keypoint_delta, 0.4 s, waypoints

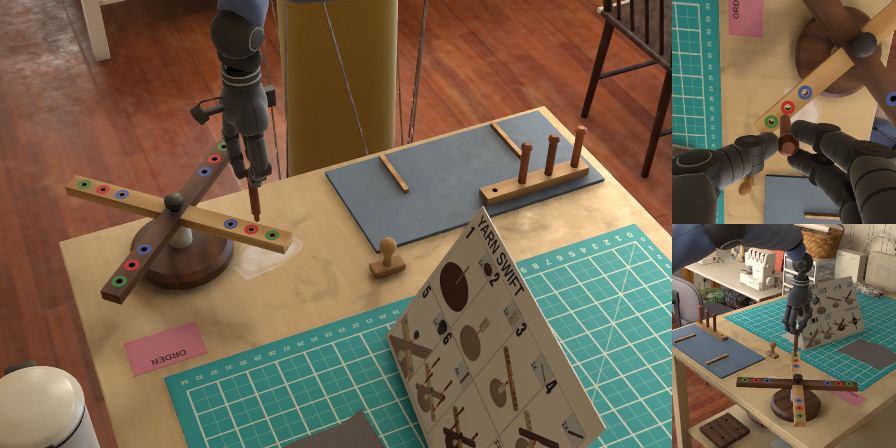R -158 1017 1208, 0 100 0, -39 0 92, 9, tips 0 -16 176, 15 15 178, -15 15 178. Base. Camera 2163, -1 69 73, 100 2 0

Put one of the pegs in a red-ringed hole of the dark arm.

R365493444494500508501500492t500513494i500489496m500490496
